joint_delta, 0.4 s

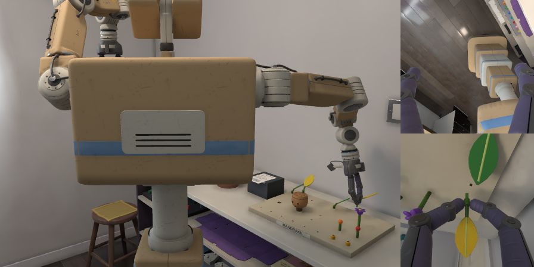R joints 82 68 -115 60 -72 3 127, 259 -652 85, -21 -15 -96, 74 -67 -6, 5, tips 0 -12 145, 0 10 146. L joints 151 5 -145 70 -83 70 -142, 403 244 505, 0 0 -100, 0 -100 0, 126, tips 0 75 146, 0 -74 147. Torso joints 589. Base. Camera -868 -85 565, 98 0 -20, 0 -100 -1

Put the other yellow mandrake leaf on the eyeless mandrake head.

R577513475549448530110495t500505498i500493497 L500500500499500500500500 B500500500
